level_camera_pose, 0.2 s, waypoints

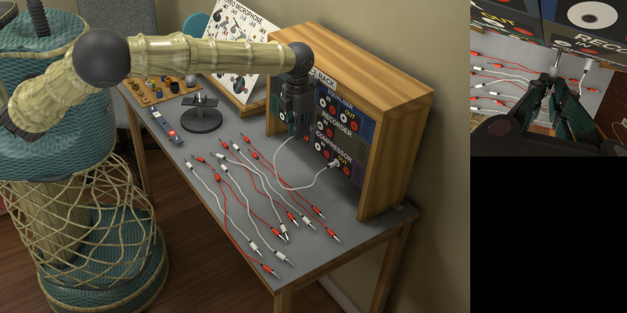R 159 799 1055, 9 99 5, 49 0 -87, 14. Camera 1827, -2 65 76, 100 3 0
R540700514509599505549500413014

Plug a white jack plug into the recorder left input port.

R541701515509599505548500412000
